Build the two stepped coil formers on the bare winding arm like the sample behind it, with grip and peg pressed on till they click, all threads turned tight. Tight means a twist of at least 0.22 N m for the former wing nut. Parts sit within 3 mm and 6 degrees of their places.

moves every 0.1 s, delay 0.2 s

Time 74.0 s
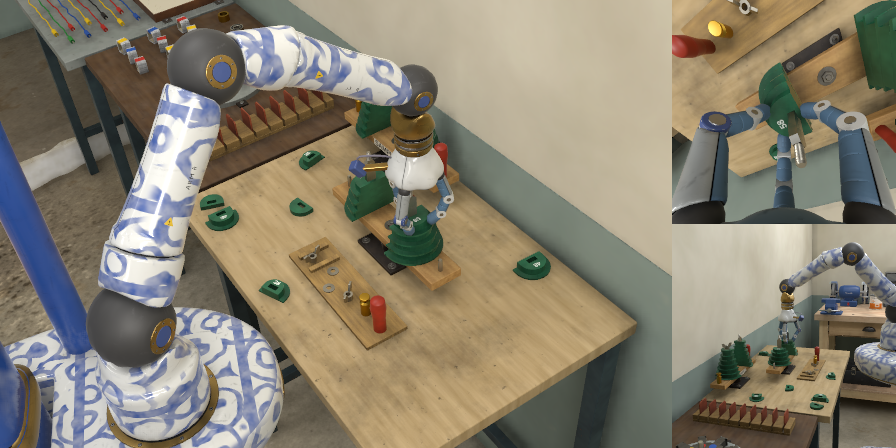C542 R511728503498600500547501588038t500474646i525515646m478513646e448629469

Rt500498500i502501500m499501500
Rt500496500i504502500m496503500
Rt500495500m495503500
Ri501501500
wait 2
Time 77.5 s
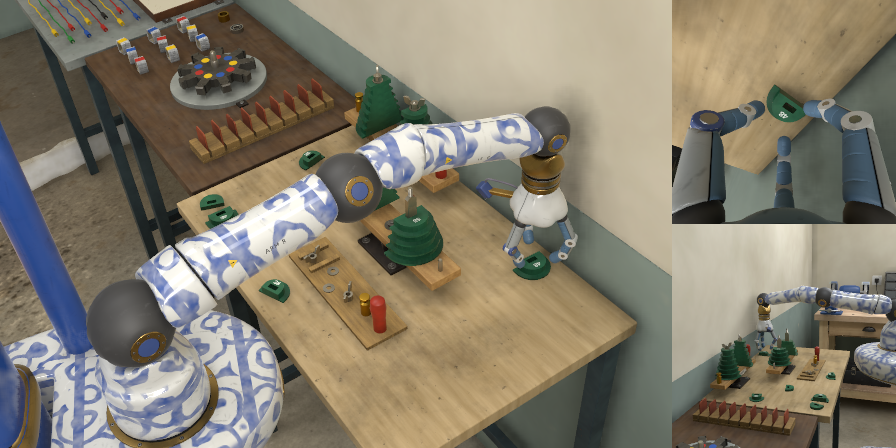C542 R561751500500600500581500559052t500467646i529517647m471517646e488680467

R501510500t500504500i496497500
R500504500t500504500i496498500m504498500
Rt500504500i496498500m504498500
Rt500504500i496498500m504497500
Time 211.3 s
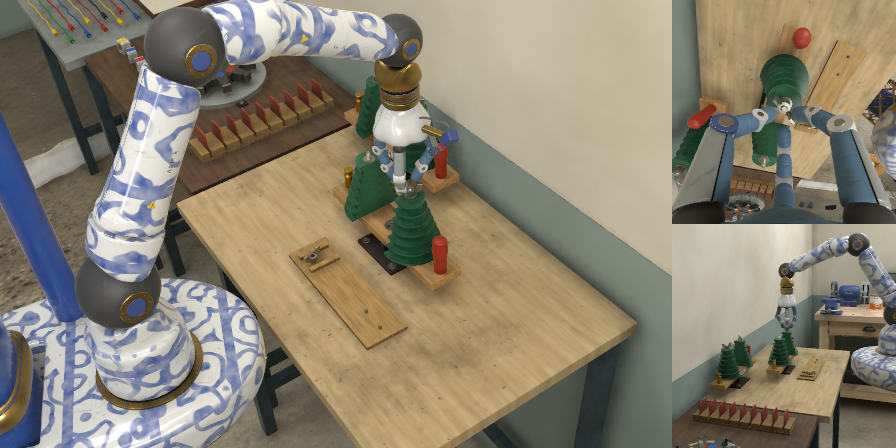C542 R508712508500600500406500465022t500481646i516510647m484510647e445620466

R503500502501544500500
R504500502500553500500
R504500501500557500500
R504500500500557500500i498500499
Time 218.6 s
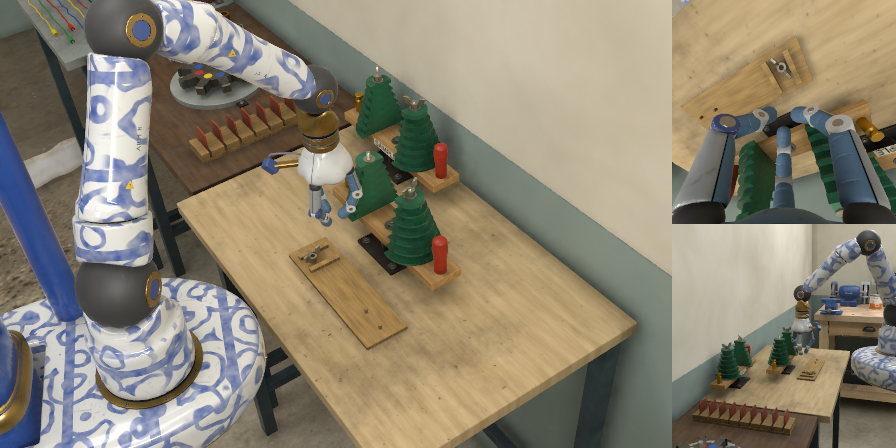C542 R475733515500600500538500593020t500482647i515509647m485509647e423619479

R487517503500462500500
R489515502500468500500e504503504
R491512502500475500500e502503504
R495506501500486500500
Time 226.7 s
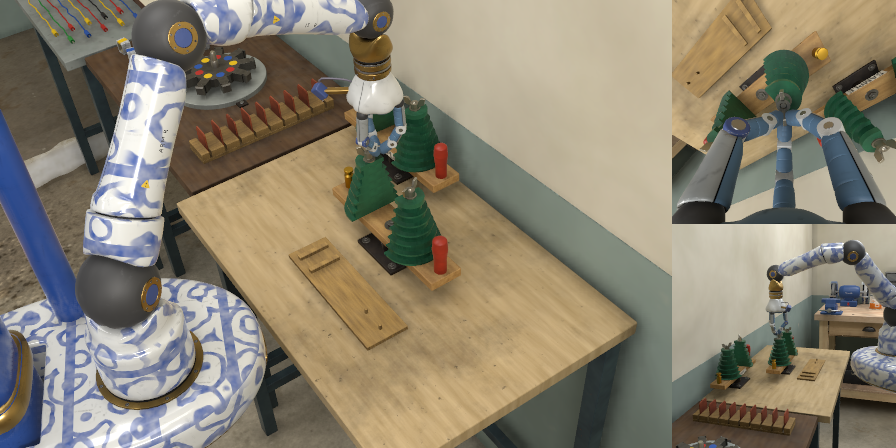C542 R498711531499600500566501575001t500492646i508505646m494504646e433628488

R493500494500556500500e486501506
R492500496500556500500e485503507
R491500497500556500500e484504508
R491500499500556500500e484505510
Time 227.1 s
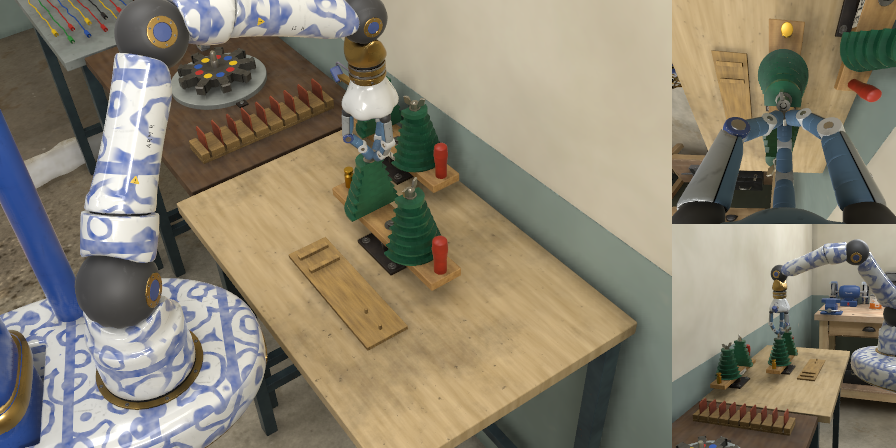C542 R496711528500600500600500500001t500492646i508505646m494505646e427628491

R491500501500556500500e485507511
R491500503500556500500e485509512
R492500505500556500500e486511513
R494500506500554500500e488513514
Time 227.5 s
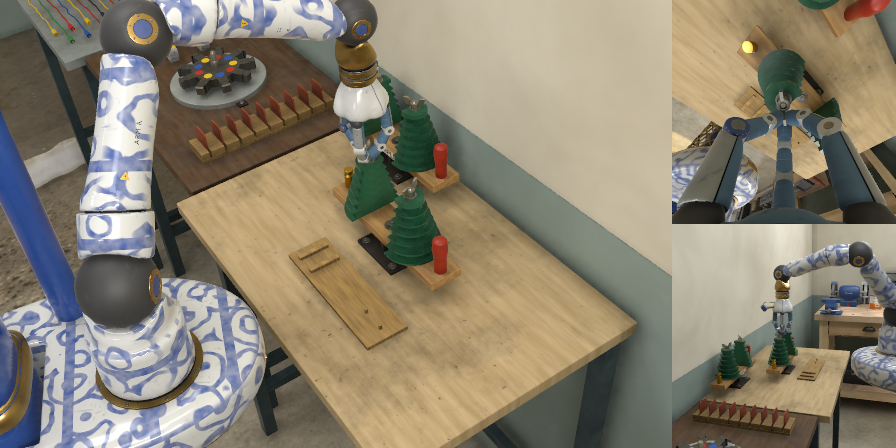C542 R492711528500600500566500425001t500492646i508504646m494505646e420630495

R495500507501548500500t501510495i487492492m511491492e490513513
R497500506501540500500t501507496i490494494m508493494
R499500504500523500500t500502499i497498498m503498498
R500500502500508500500t500499500i501500500m500501500
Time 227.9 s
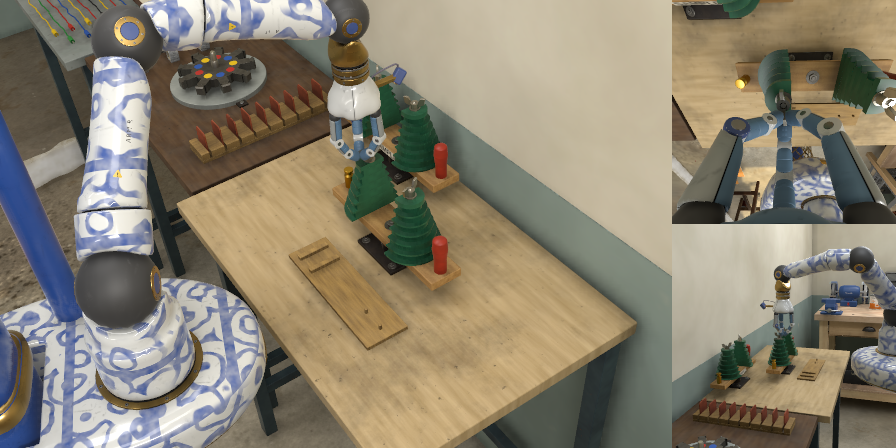C542 R489711530500600500494500400001t500492646i508505646m494504646e415635501

Rt500499500i501500500m499501500
Rt500498500i502500500m498501500
Rt500497500
Rt500494500i505502500m494503500
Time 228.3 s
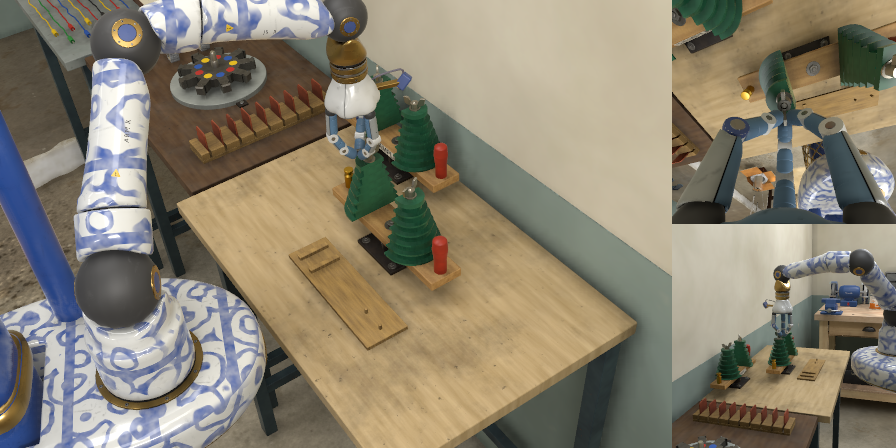C542 R489711531500600500473500404005t500491646i509506647m492506647e414637503

Rt500492500i508504500m493503500
Rm493503500
Ri503502500
hold
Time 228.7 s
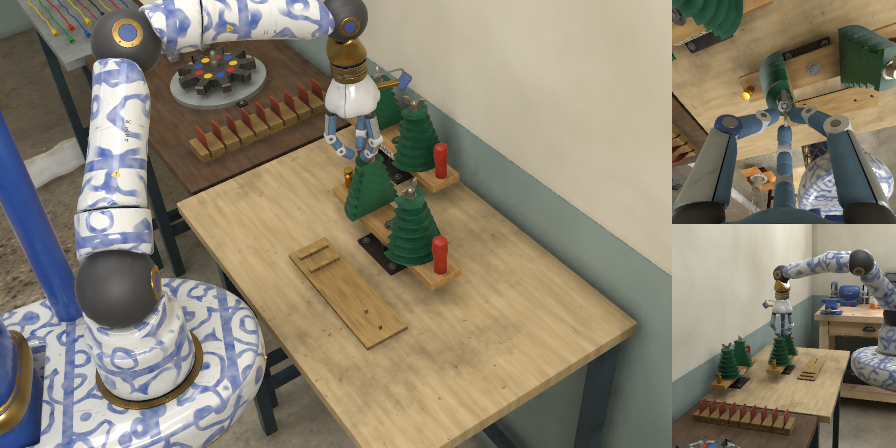C542 R489711531500600500473500404017t500484646i515509646m487508646e414637503

hold
R500491499500496500500
R500482499500490500500
R500484500500480500500
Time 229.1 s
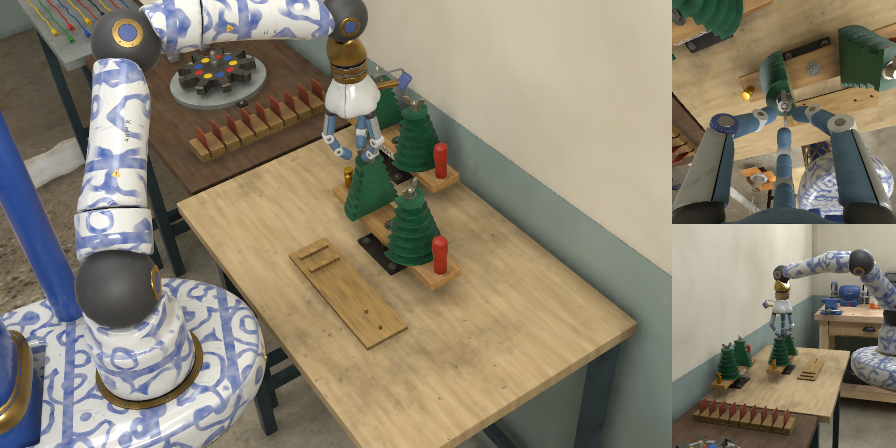C542 R489711531500600500474500404022t500482646i517510646m484510646e414637503

R500492500499470500500
R501498500499458500500
R501499500500448500500e509491490
R501500500500444500500
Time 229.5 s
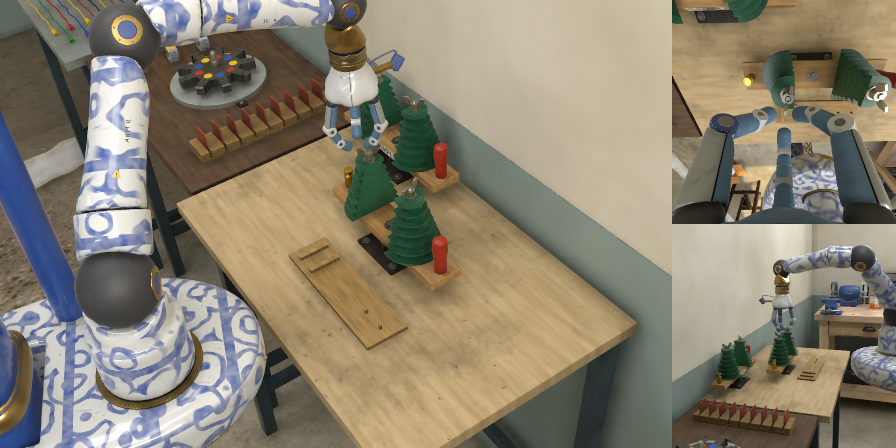C542 R489706531500600500509500400022t500482646i517510646m484510646e415633499

R501500501500444500500
R501500501500443500500
R500500500500442500500
R500500500500443500500e508493491
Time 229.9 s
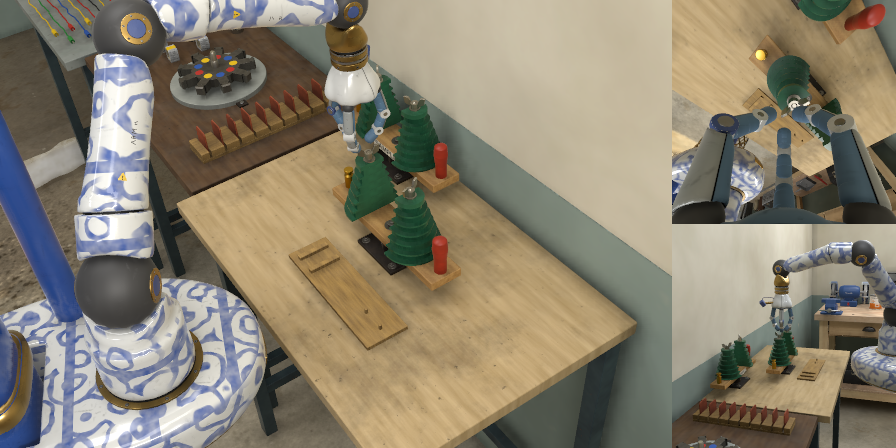C542 R489706531500600500580500440022t500482646i517510646m484510646e419629494

R501500501500444500500
R501500501499443500500
R501500500500443500500
R500500500500443500500
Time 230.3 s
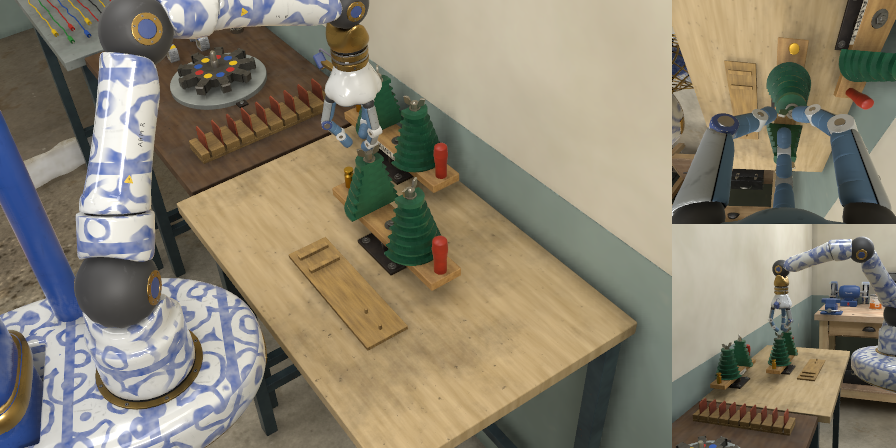C542 R490706532500600500597500523022t500482646i517510646m484510646e423625489

R500499500500443500500e507497493
R501500501500443500500
R501500501500443500500
R501500500500443499500
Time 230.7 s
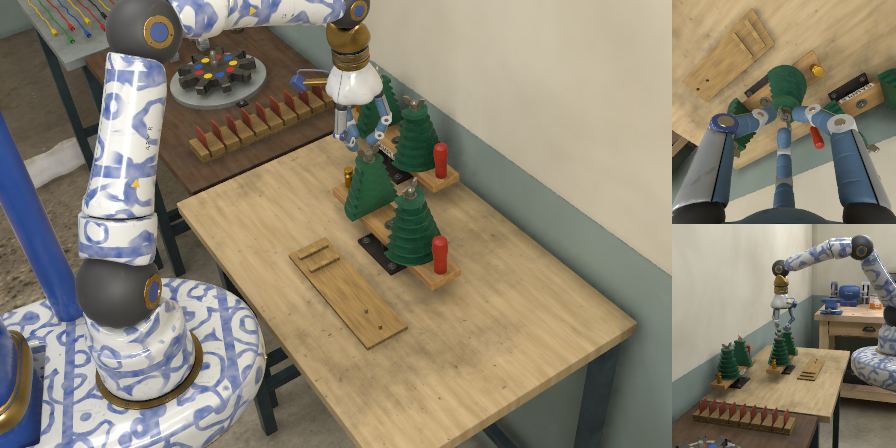C542 R490706532500600500547500588022t500482646i517510646m484510646e427623485

R500500500500443499500
R500500501500443500500
R501500500500443500500e507500496
R501500500500442500500
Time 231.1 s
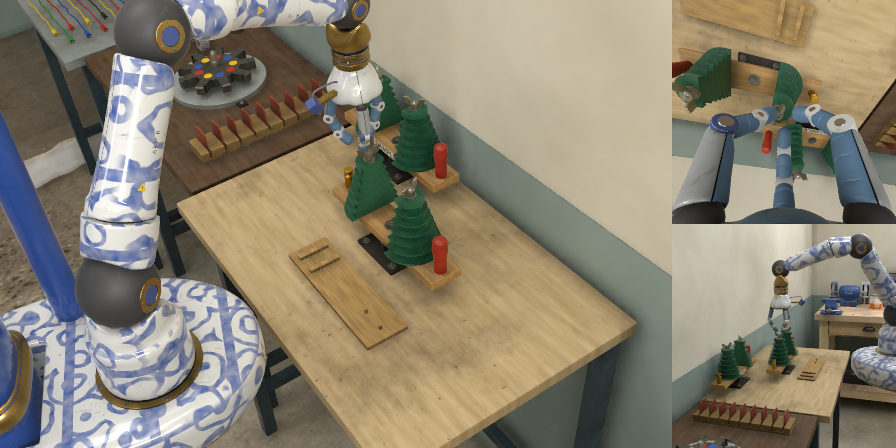C542 R490706532500600500463500593022t500482646i517510646m484510646e431622481

R500500501500442499500
R501500500500443499500
R501500500500443500500
R501500501500443500500
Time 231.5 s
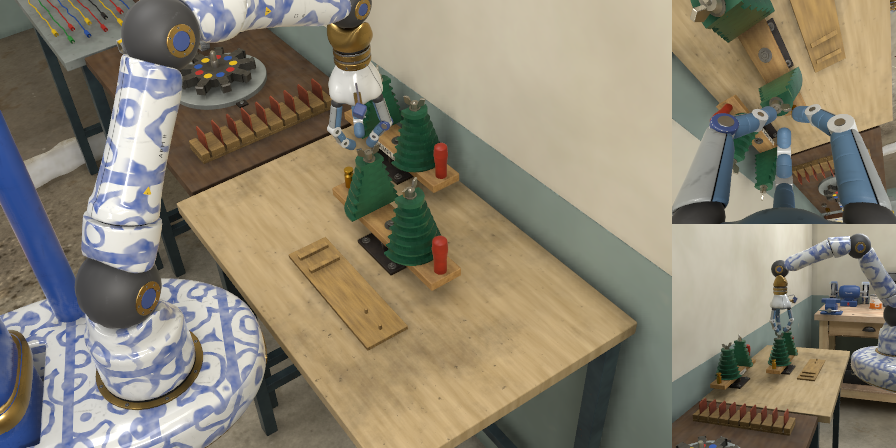C542 R490706533500600500405500533022t500482646i517510646m484510646e434622478

R500501501500445500500e505500497
R500501500500457499500
R500503500500469499500
R500506500500478500500e515501490
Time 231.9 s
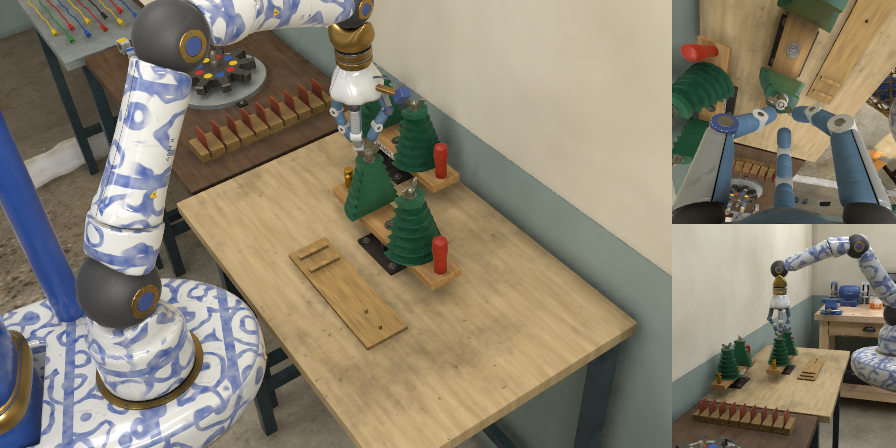C542 R491707533500600500411500453022t500482646i517510646m484510646e437622476

R501513500500486500500e520503489
R501515500501499500500e514503495
R500509502500518500500
R500503502500535501500
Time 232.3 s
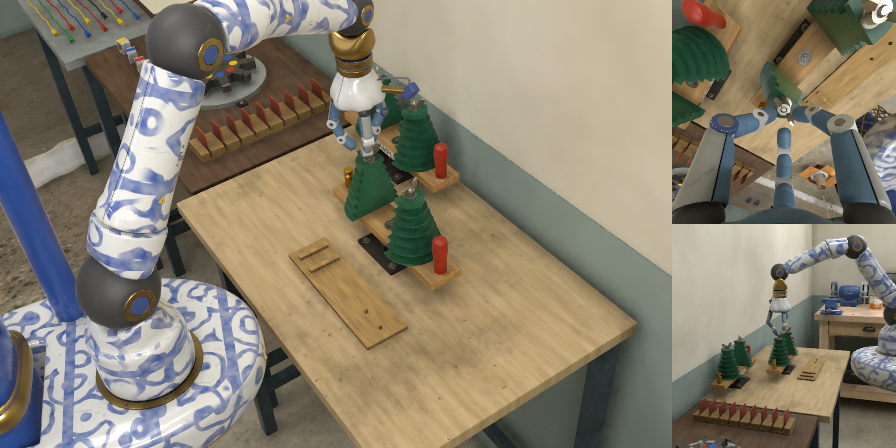C542 R491712533500600500427500432022t500482646i517510646m484510646e443622473

R502500503500547501500
R503500503500554500500
R504500502500558500500
R504500501500558500500t500499501
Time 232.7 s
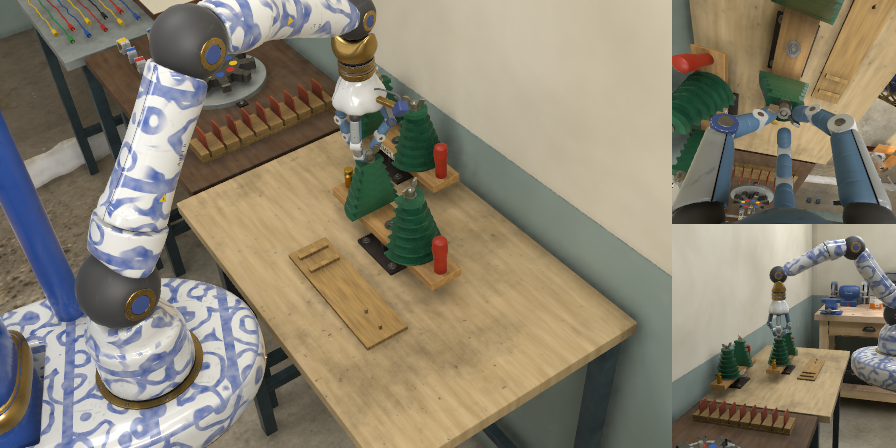C542 R492712534500600500402500479022t500482646i517510647m484510646e443623475

R505500500500558500500
R505500499500558500500i499499500e492503510
R504500498500557500500e491503510
R504500498500557500500e493502508
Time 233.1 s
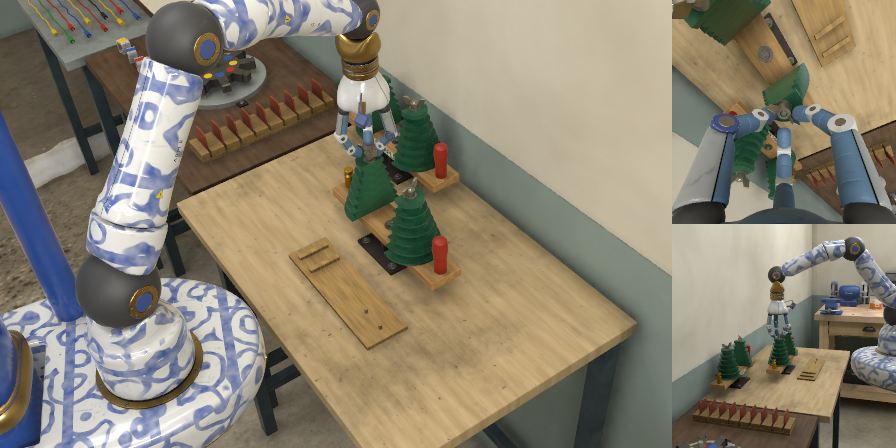C542 R494712534500600500421500562022t500482646i517510647m484510646e441624478

R503500497500558500500e494501507
R502500496500558501500t500498500i499500500
R502500495501557501500
R501500495500558500500
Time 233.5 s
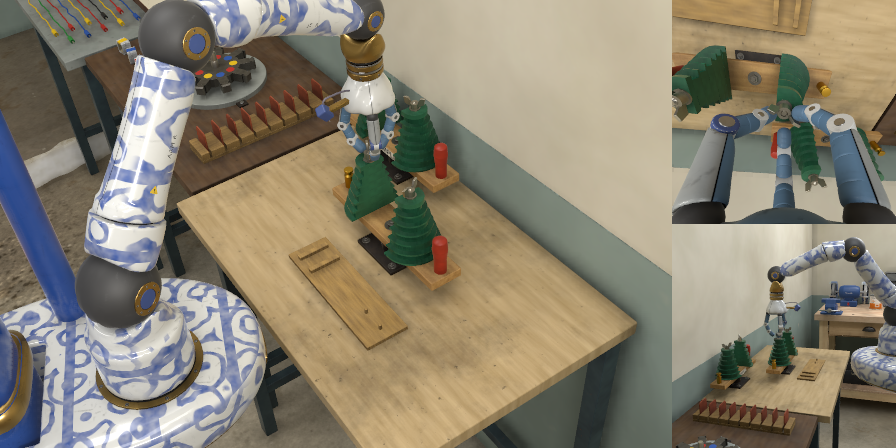C542 R495712533500600500496500600022t500481647i517509647m484510646e438625482

R499500495500558500500e489501507
R499500496500558500500e488501508
R498500496500557500500t500499501e489501507
R497500496500557500500i499500499e489501506
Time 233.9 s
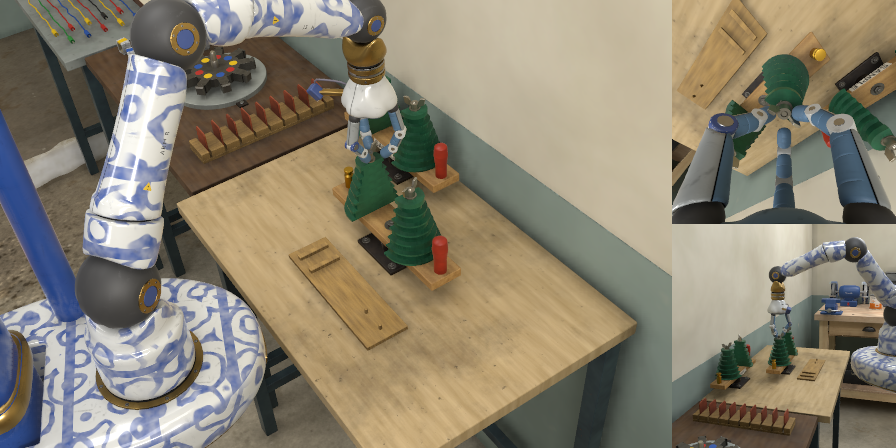C542 R495712531500600500574500567023t500481646i517510647m484510646e434625484

R496500497500557500500e488502507
R496500498500557500500e488503508
R495500499500558500500i498500499e488504509
R495500500500558500500t500501500e487504509
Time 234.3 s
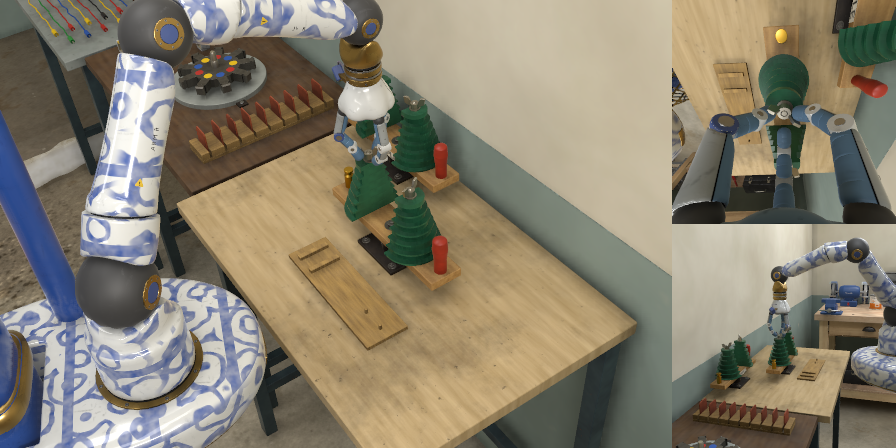C542 R494712530500600500599500488023t500480647i517510647m484510646e430626487

R496500501500558500500t500501500e488505510
R496500502500557500500e488507511
R496500502500557500500e488509512
R497500503500555500500i498499500e489509512
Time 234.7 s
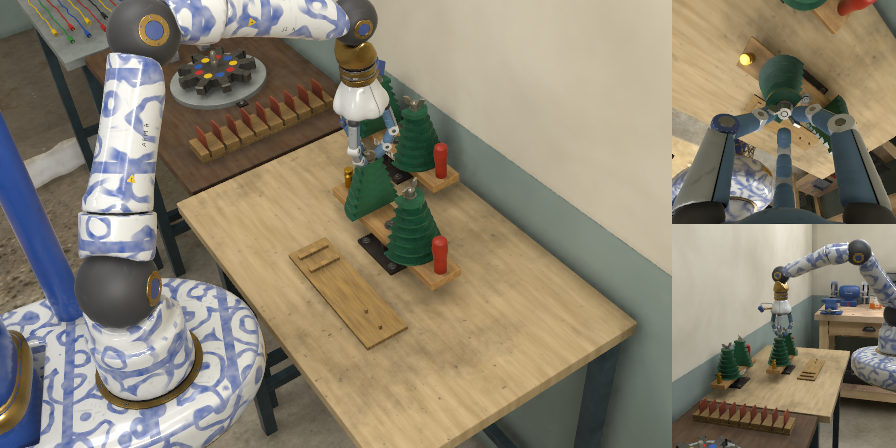C542 R492712530500600500555500416023t500481647i517510646m484510646e424628492

R498500503500548500500t500499500
R499500502500535500500
R499501501500519500500t500500499i497499499
R500500500
